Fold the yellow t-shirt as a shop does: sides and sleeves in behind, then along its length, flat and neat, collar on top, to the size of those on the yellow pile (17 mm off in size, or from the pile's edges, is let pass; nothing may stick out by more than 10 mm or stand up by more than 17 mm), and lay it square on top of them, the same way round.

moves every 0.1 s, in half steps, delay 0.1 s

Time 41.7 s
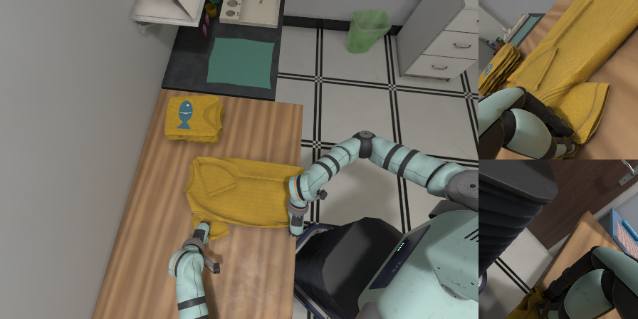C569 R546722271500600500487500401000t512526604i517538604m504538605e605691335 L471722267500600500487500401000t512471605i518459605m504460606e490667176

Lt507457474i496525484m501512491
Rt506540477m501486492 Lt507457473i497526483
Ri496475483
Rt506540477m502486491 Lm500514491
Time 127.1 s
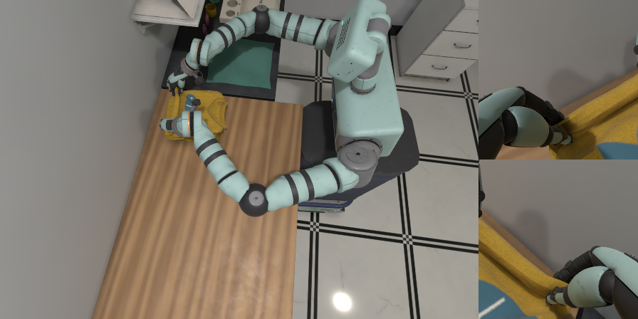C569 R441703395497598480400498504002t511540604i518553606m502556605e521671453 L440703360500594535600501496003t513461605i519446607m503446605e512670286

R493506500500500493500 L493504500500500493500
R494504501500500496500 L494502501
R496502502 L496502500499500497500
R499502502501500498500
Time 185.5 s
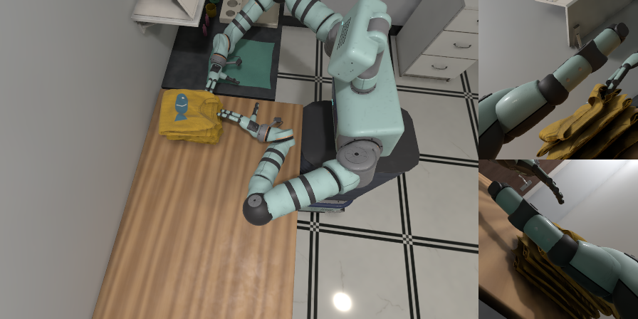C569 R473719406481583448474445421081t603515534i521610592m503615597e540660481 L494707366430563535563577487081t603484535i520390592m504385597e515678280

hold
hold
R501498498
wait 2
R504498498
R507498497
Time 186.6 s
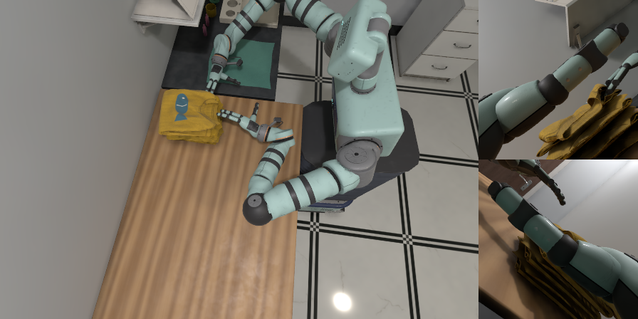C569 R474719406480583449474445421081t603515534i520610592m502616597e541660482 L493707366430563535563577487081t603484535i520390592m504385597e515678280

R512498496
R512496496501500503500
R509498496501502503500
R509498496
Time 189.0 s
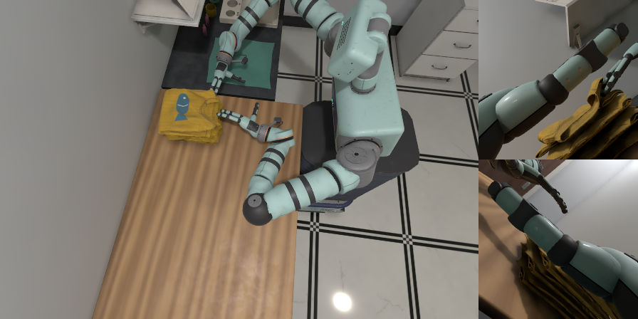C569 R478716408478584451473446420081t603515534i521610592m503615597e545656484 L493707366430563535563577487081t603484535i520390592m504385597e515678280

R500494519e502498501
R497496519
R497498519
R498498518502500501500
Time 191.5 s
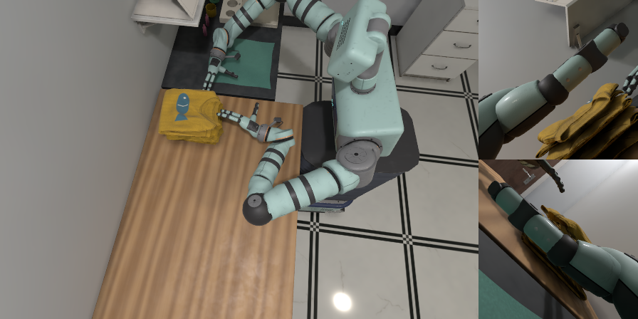C569 R471723419478585452473448419081t603515534i521610593m503615597e542661483 L493707366430563535563577487081t603484535i520390592m504385597e515678280

R503498492
R502496489
R501496487
R502496485
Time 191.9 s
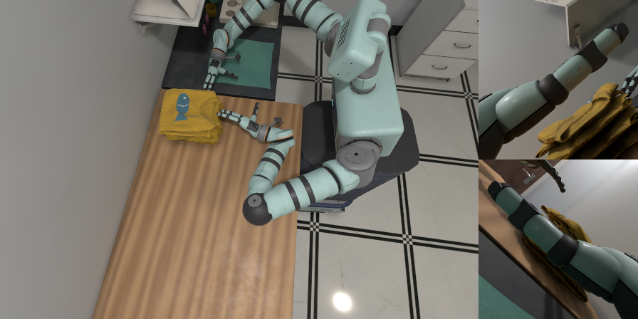C569 R471724417478585452473448419081t603515534i521610593m503615597e542661482 L493707366430563535563577487081t603484535i520390592m504385597e515678280

R502496485
R501496487
R502496489
R504496490
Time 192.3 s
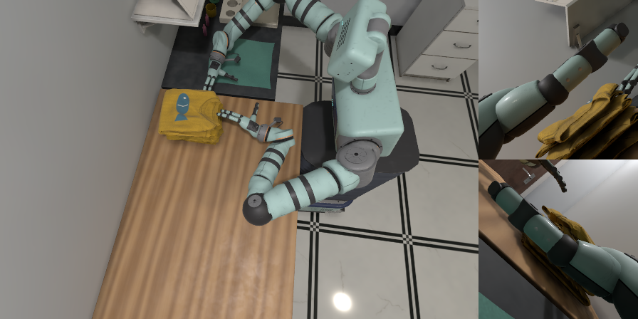C569 R470724415478585452473448419081t603515534i521610593m503614597e541661482 L493707366430563535563577487081t603484535i520390592m504385597e515678280

R504496490m501501499
R501496491
R500496493
R502496494
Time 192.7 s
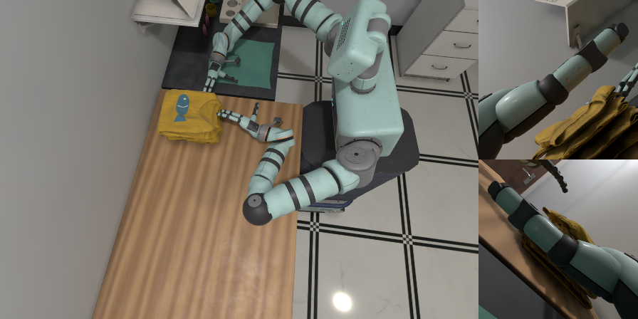C569 R471723413478585452473448419081t603515534i521610593m504615597e541661481 L493707366430563535563577487081t603484535i520390592m504385597e515678280

R503496495m499501499
R503496495m499501500
Rm498501500
hold
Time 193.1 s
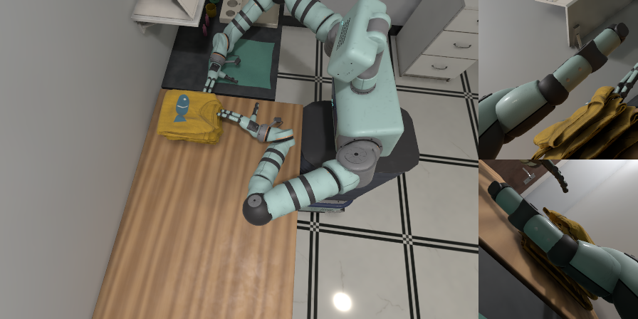C569 R471723412478585452473448419081t603515534i521610593m502615597e540661481 L493707366430563535563577487081t603484535i520390592m504385597e515678280

hold
Rm501500500
Rm502499501
Rm503499501
Rm504498501
Rm503499500
R502498504m502499499 L501492498501500498500
R504498509m499501499 L500488496500498496500
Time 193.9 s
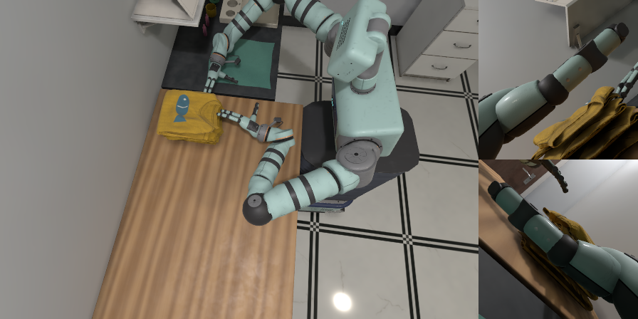C569 R471723412478585452473447419081t603515534i521610593m506613598e540661481 L493707366430563535563577487081t603484535i520390592m504385597e515678280

R505496515m498501499 L498486492503498492500
R505496518m497501500 L496484491502500489500
R507496519 L496480488502500489500
R508494521502502501500 L496478488501498487500
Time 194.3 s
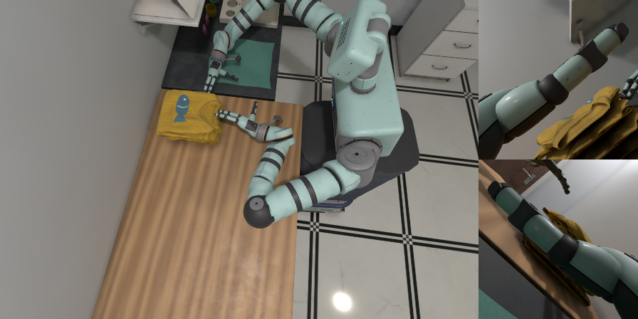C569 R471723416478585452473448419081t603515534i521610593m504614597e542661482 L493704364435567535568572488081t603484535i520390592m504385597e515675278

R510490521504506500500 L494476487502498485500
R513486517504512500500 L494474484503498483500e511454479
R515472514509520501500 L494472484503498483500
R519456512512526500500 L494472484503498483500
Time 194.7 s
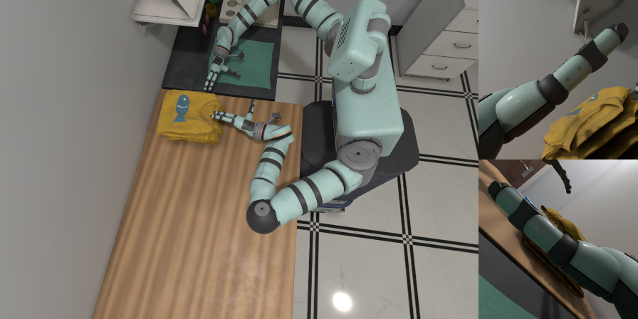C569 R473722421475586456468450420081t603515534i521610593m503614597e546659485 L491700361442574536576564491081t603484535i520390592m504385597e517668273

R522444509513530499500 L492474483502498482500
R523438508514530500500 L492476483502500482500
R521440504513528499500 L492476483503498483500
R517444499511530498500 L490476482505498482500
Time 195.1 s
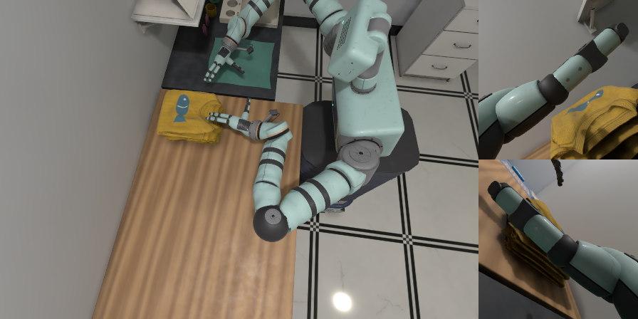C569 R478708424466590474448459425081t603515534i521610593m503614597e558644489 L489695358454581537585552493081t603484535i520390592m504385597e522657267

R514450497504530490500 L490476482502498482500
R510454495495528482500 L490476482502498482500
R509456494490528479500 L489476484502500482500
R507458493490528482500 L491476485499500483500e519472486
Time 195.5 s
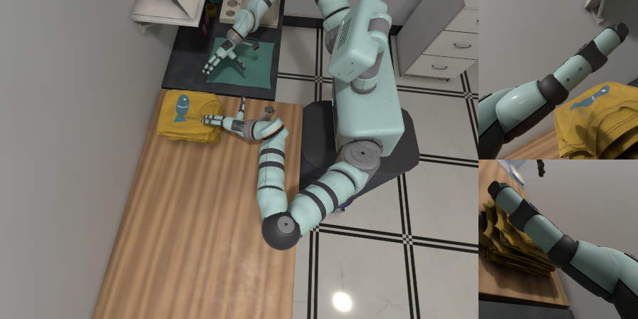C569 R480700423470593479431464438081t603515534i521610593m503614597e560633486 L487691354464585538591541495081t603484535i520390592m504385597e526652263

R508464491492524483500 L492480486500500486500e515474491
R508470491492522486500e503480488 L493484489499500487500
R506470490492520486500e504496498 L493484489499500487500
R509472486491524480500e503494495 L490484486500500486500
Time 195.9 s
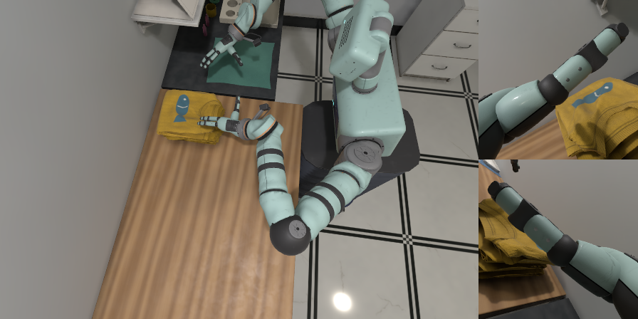C569 R481694421477595477417469454081t603515534i521610593m503614597e562624481 L485688352474589537595530494081t603484535i520390592m504385597e529647261

R507462481491528480500e501486491 L488476485500500486500
R509464478490528479500e496492491 L490480482499500483500
R508466477488528481500e490494489 L488478481499500483500
R504470474488528481500e485492486 L487480483499500483500
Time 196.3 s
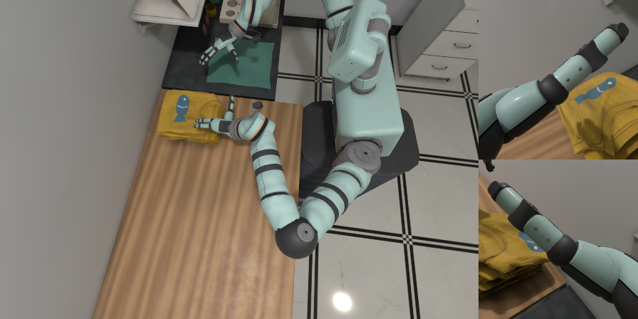C569 R483687417487596474405480474081t603515534i521610593m503614597e563622480 L482684348485592536598518494081t603484535i520390592m504385597e532644259

R503472473490526482500e483490482 L488482485498500485500
R503476473492524483500e480492483 L490486486500500486500e502488504
R503478476492520486500e482494484 L491486487500500488500
R504482479493516489500e484494485 L494486491499500490500
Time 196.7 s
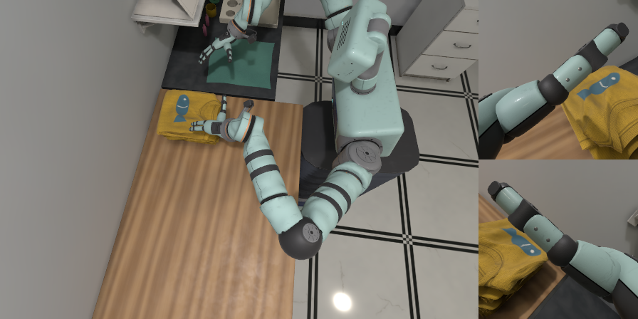C569 R483681411494595469400492495081t603515534i521610593m503614597e561621477 L480680345496593536600507494081t603484535i520390592m504385597e534641258

R502486482494514491500e484496485 L495488492498500492500
R500488486495512492500e484498488 L496490495500500493500
R502492489496508495500e486502491 L498494496
R503494495498504499500e492502495 L499496497
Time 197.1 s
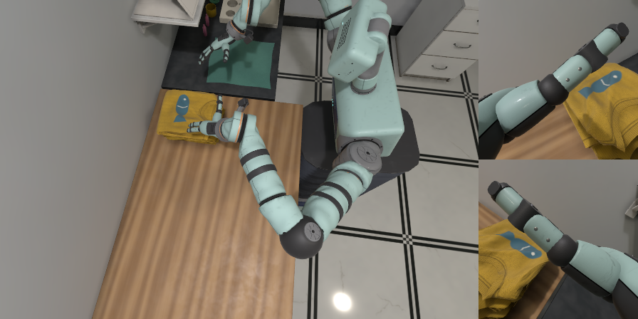C569 R483679408498594465400499505081t603515534i521610593m503614597e558619474 L478679344502593536600500494081t603484535i520390592m504385597e534640259

R504496498
L503496499
hold
hold
hold
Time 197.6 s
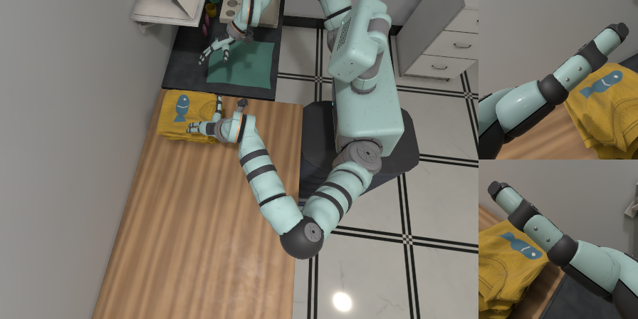C569 R483679407497594465400499506081t603515534i521610593m503614597e558619474 L478679343502593536600500494081t603484535i520390592m504385597e534640259

R502498501
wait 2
R506500499 L502502497499504502500
R508502495501500503500e493508503 L503506492497508505500
R507504493500500507500e491514506 L500510488497510508500
R508506491501500510500e490514505 L499514487497514512500
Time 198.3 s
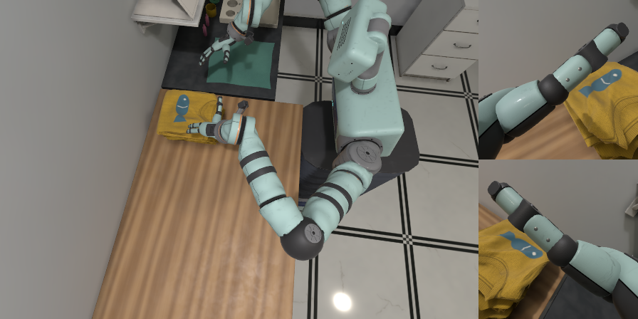C569 R484680407497594465400499506081t603515534i521610593m503614597e558620475 L478680342501594535600502491081t603484535i520390592m504385597e535641258

R510508488501500510500e489512502 L500518486496516514500
R511510486501500510500e489512502 L499520483495520516500
R514512485501500513500e487514501 L497522482494522517500
R515514484500500514500e486514500 L497526482494524520500
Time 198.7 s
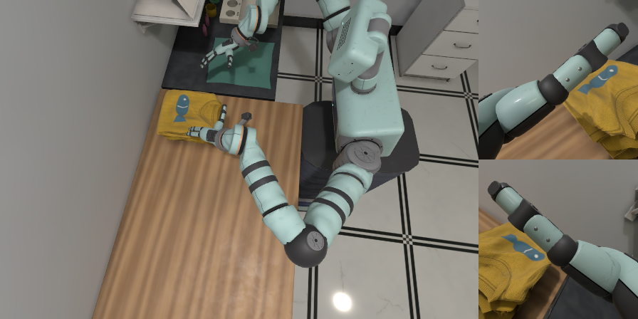C569 R485682404488593466401490506081t603515534i521610593m503614597e556623476 L477685339495595531596513476081t603484535i520390592m504385597e538646253

R513514482499500516500 L497528482494526520500
R513514482501500517500 L497528482492528521500
R513514482502500515500 L495526485493528522500
R513514482500500514500 L496526488493526522500
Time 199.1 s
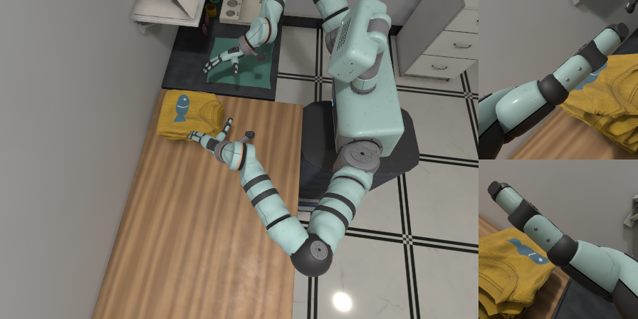C569 R488686400477591467403477506081t603515534i521610593m503614597e552626476 L475692334486595528586526456081t603484535i520390592m504385597e542650249

R513516482499500516500 L496526488493526522500
R513516482501500517500 L495526490494526520500
R513516482501500517500 L495526492494526520500
R512514484499500516500 L497524493492528521500
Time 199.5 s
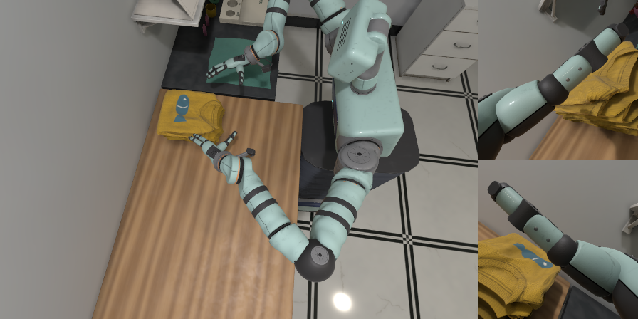C569 R489689397467589467406467506081t603515534i521610593m503614597e548628474 L474697332477593528572535441081t603484535i520390592m504385597e543653247

R512516484500500514500 L496524495492528521500
R512516484502498515500 L495524497493526522500
R511516483502498515500 L496524500494526520500
R511516483499500516500 L494524501495526516500
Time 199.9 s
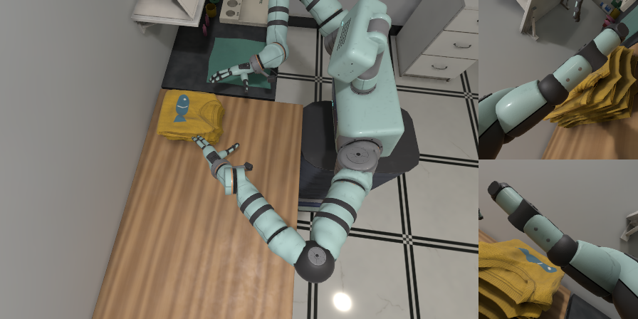C569 R491693393457584468410456505081t603515534i521610593m503614597e542632471 L472703331468590529552542426081t603484535i520390592m504385597e543655246

R511516483499502516500e464514468 L492524502500524512500
R511516483500500514500e467504458 L490524505506524506500
R511514483502500515500e468514465 L489522507508524503500
R510516485502500515500 L490520508508522503500
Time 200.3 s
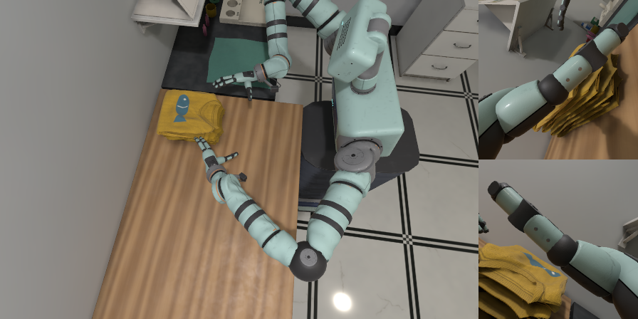C569 R493697389447579468416446505081t603515534i521610593m503614597e535635464 L470709331467588535534546418081t603484535i520390592m504385597e541665246

R510516485500500514500e469554485 L491518511506522502500
R511516486500500514500e471570498 L493518512507522500500
R510516488499500516500e474572496 L495516511507518500500
R511516486499500516500e479566492 L499510509504512500500e491542518
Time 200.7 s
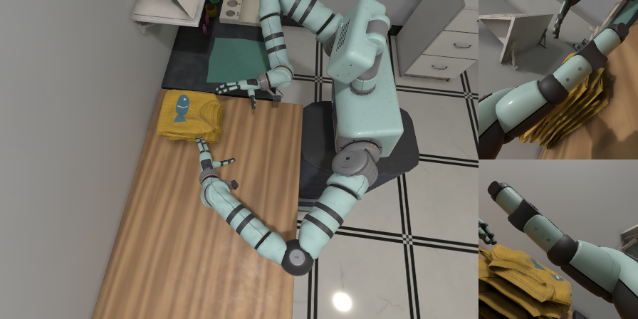C569 R494701385438572469424436504081t603515534i521610593m503614597e526650460 L467714334474585546518551416081t603484535i520390592m504385597e538682250

R511516486500500514500e482562491 L503510507502506501500e494534513
R507512488500500514500e488552490 L503506507e496522510
R506514490501500513500e491546492 L504506509e495518508
R506510490501500510500e494540494 L502504508e496514507
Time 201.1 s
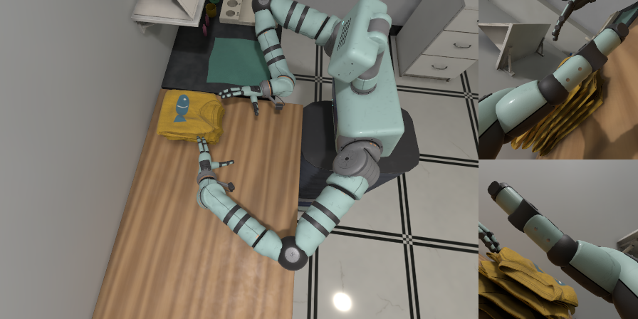C569 R496705382430565469431428504081t603515534i521610593m503614597e523662458 L467717335476584549514553416081t603484535i520390592m504385597e537687251

R507508493500500507500e497536498 L503502507e496512507
R506506494500498507500e498530499
R505504496498498506500e500524500 L502498504
R502502497500500504500e502520501 L501498506
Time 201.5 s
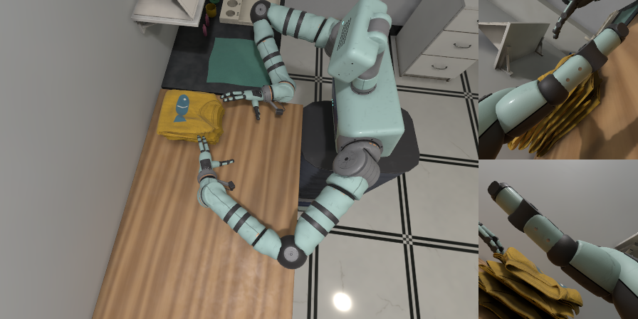C569 R496707380427561469435424503081t603515534i521610593m503614597e523670458 L467718336476584549514553416081t603484535i520390592m504385597e537688252

hold
hold
hold
hold
